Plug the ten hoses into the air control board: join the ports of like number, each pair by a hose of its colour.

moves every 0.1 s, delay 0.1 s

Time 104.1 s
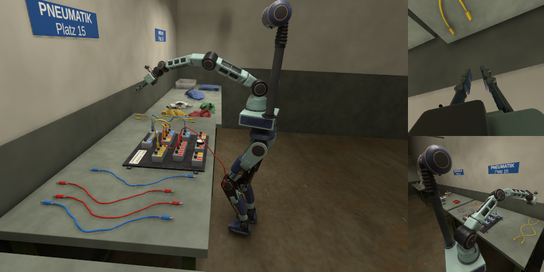C523 R382587675425564515481500402028e515528634

B509475500
B508478500
B506483500
B504487500
B502492500
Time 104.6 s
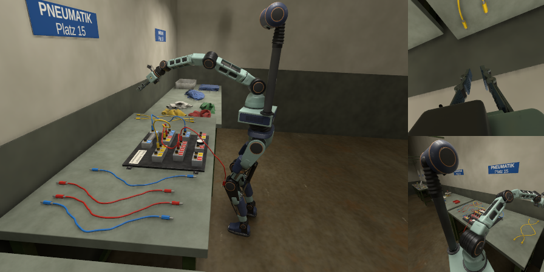C523 R383588687425564515481500402028e516528644

hold
hold
R500501499
R500507500
R500515501
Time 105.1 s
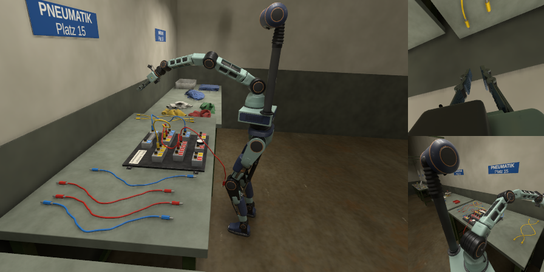C523 R383588689425564515481500402028e516528646

R500528501
R500540501
R500550501
R500556502
R500555502500499500500
